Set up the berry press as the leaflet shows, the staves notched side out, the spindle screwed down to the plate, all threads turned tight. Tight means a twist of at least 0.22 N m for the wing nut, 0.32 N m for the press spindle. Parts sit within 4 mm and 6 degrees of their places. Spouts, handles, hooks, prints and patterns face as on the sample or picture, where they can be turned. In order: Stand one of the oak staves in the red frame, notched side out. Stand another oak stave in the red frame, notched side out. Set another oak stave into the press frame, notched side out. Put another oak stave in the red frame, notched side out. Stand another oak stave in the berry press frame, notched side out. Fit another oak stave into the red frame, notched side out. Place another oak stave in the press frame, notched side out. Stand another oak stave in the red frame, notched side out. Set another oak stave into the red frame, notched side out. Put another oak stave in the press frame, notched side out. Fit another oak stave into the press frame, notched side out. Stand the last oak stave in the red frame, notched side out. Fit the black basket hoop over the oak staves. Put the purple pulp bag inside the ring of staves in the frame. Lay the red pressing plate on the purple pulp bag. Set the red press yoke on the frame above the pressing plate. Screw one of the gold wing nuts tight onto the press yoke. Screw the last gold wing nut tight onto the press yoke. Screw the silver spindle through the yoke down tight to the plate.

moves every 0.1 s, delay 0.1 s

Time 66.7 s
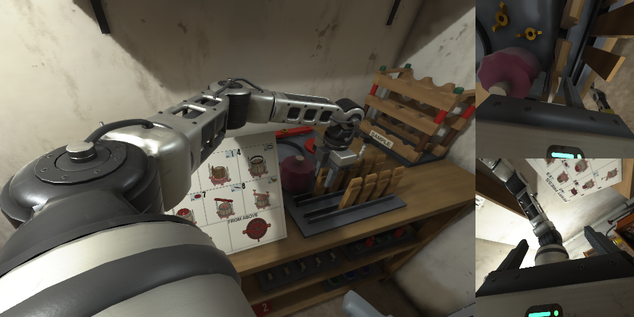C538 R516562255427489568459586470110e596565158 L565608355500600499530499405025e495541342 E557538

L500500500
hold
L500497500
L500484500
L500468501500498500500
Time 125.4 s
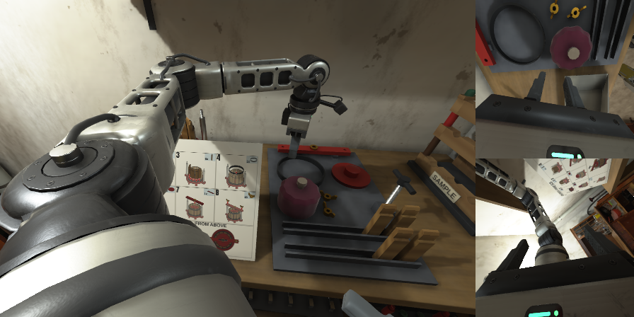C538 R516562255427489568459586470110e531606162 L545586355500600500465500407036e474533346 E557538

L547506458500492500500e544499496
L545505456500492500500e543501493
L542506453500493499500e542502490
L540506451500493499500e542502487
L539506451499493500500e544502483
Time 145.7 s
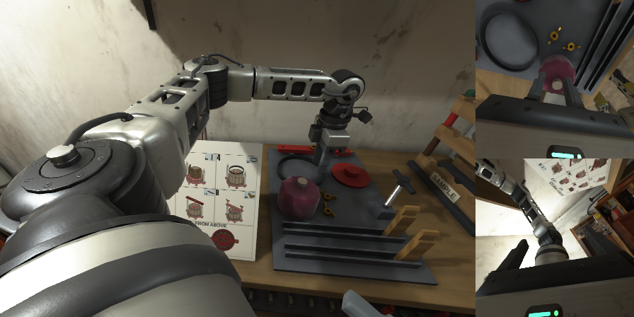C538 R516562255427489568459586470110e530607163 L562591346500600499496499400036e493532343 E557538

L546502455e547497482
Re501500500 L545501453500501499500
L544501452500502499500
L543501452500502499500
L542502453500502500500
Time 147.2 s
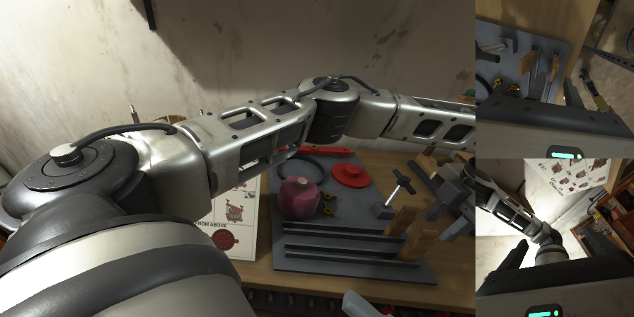C538 R516562255427489568459586470110e530607163 L603596303500600500491500400036e532536316 E557538

L500533500
L500520500
L500507500
hold
hold
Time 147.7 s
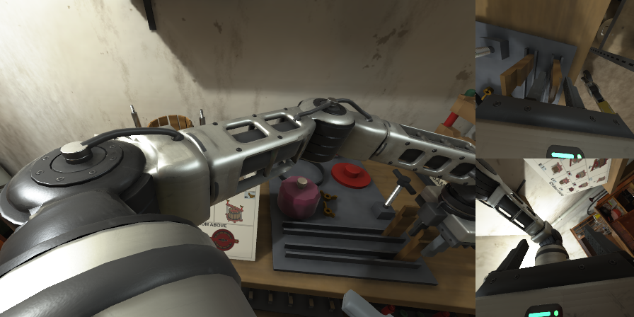C538 R516562255427489568459586470110e530606163 L602608303500600500491500400036e532540315 E557538

L500500500500500500464
hold
hold
hold
L500491501
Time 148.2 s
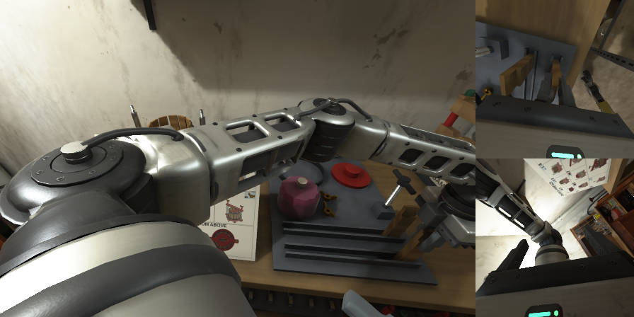C538 R516562255427489568459586470110e530606163 L602608303500600500491500400015e532540315 E557538

L499477501
L492466506500499500500
L479463515500497500500
L465466524499495500500
L455471531499494500500
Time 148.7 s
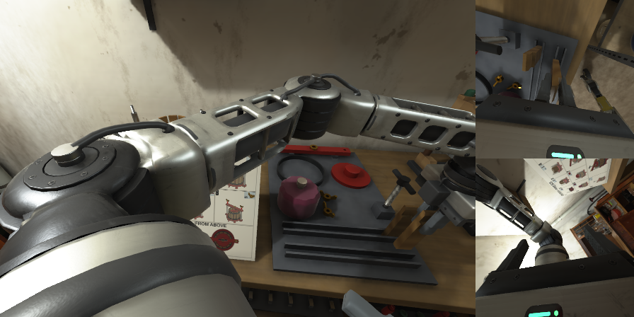C538 R516562255427489568459586470110e530606163 L594592309501600500495500400015e523532325 E557538

L450475534499493501500
L448477535498493501500
L447479536498493501500
L447480537499493501500
L446483537499493501500
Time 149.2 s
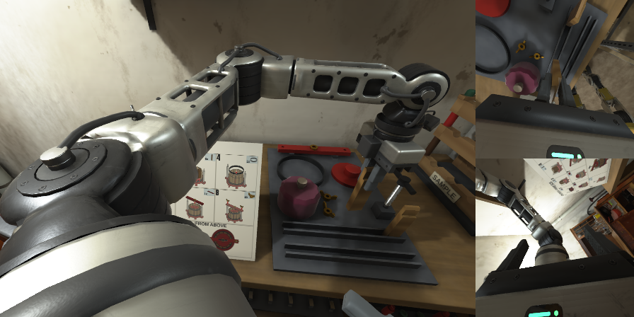C538 R516562255427489568459586470110e530606163 L567580328501600498508498400015e495526342 E557538

L445485537499493501500
L445489537500493501500
L445491537500494501500
L444495537500494501500
L444498537500494500500
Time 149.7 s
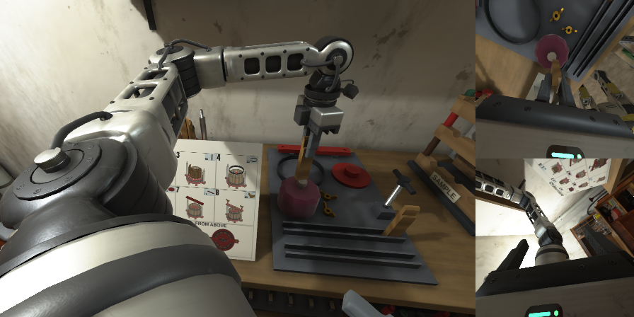C538 R516562255427489568459586470110e530606163 L534574350501600497521497402015e465528345 E557538

L444500536501494500500
L443501535501494501500
L443503533500494501500
L442505532500493501500
L441506531501492501500
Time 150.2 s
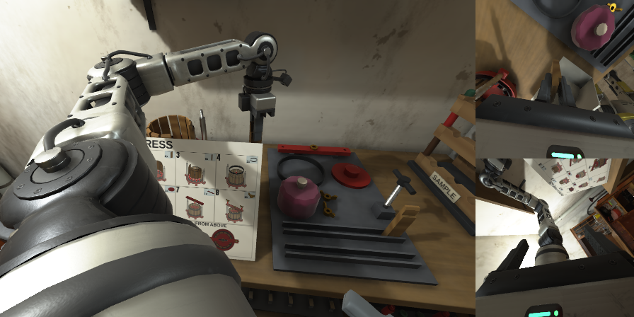C538 R516562255427489568459586470110e530606163 L506575367501600498531498405015e441532339 E557538

L440507529501492500500
L440508528501491500500
Re500500500 L440509526501490501500e475509483
L440510525501490501500
L440511525500490500500
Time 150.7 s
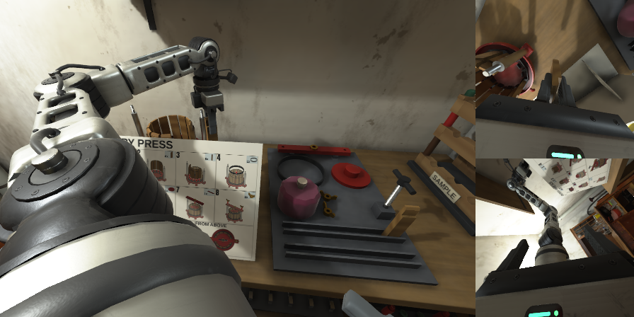C538 R516562255427489568459586470110e530607163 L474579382501600499547499412015e425536329 E557538

L441513523500490500500
L447516521501491501500
L461520516501494501500
L479524508501497500500
L493520503
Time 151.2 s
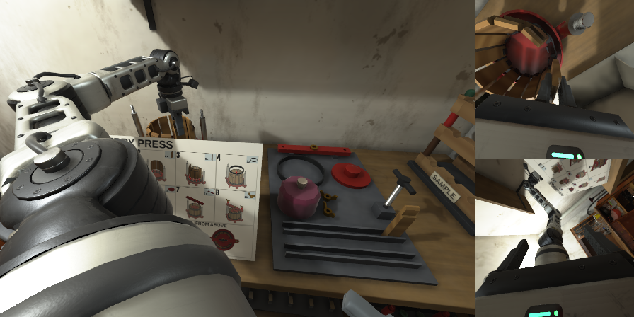C538 R516562255427489568459586470110e530606163 L450589391501600500558499419015e420536325 E557538

hold
L501502500
hold
hold
hold
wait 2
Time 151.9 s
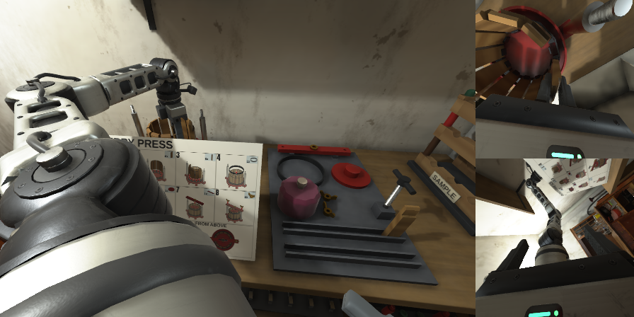C538 R516562255427489568459586470110e530607163 L450592391501600500558500419015e420536325 E557538

L501499500
hold
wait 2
L499502500
L499504501500499501500
L499507501
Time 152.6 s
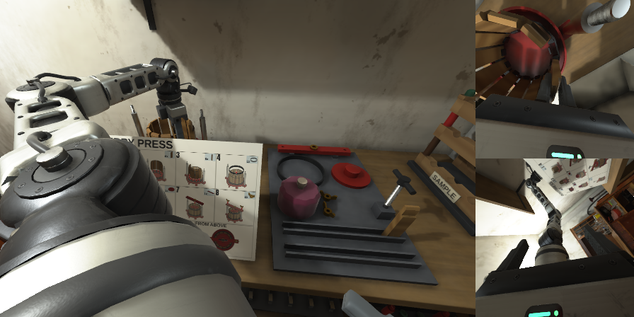C538 R516562255427489568459586470110e530607163 L450593391500600500559500419015e420536325 E557538

L500509500e501503501
L499510499e500504500
L500510500
L500510500
L500510500
